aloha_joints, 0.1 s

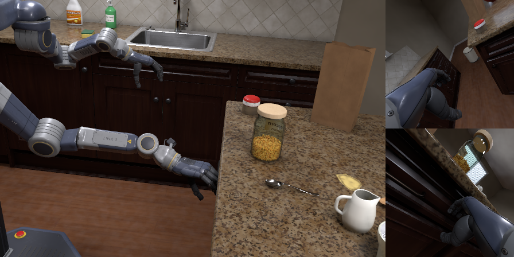R joints -28 46 31 43 -66 -25 43, 758 -103 34, 49 -16 -86, 86 -9 50, 54, tips 15 13 125, 21 81 126, 4 85 126, -13 82 122, -28 84 109. L joints 88 61 -78 122 30 -79 47, 460 393 195, 23 11 -97, -87 -42 -26, 78, tips 15 0 124, 21 -93 125, 4 -93 125, -13 -93 121, -27 -91 108. Torso joints 525. Camera 781 -1088 723, -8 90 -44, 99 12 6
[1.534, 1.066, -1.358, 2.127, 0.531, -1.383, 0.827, 0.81, 0.015, 0.000, 0.124, 0.021, -0.093, 0.125, 0.004, -0.093, 0.125, -0.013, -0.093, 0.121, -0.027, -0.091, 0.108, -0.483, 0.807, 0.540, 0.745, -1.152, -0.434, 0.748, 0.56, 0.015, 0.013, 0.125, 0.021, 0.081, 0.126, 0.004, 0.085, 0.126, -0.013, 0.082, 0.122, -0.028, 0.084, 0.109, 0.525]

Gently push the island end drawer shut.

[1.538, 1.066, -1.358, 2.131, 0.532, -1.384, 0.826, 0.81, 0.015, 0.000, 0.124, 0.021, -0.094, 0.125, 0.004, -0.093, 0.125, -0.013, -0.094, 0.121, -0.028, -0.095, 0.107, -0.574, 0.695, 0.565, 0.966, -0.976, -0.510, 0.586, 0.80, 0.015, 0.005, 0.125, 0.021, 0.089, 0.126, 0.004, 0.105, 0.123, -0.012, 0.089, 0.121, -0.027, 0.089, 0.110, 0.525]
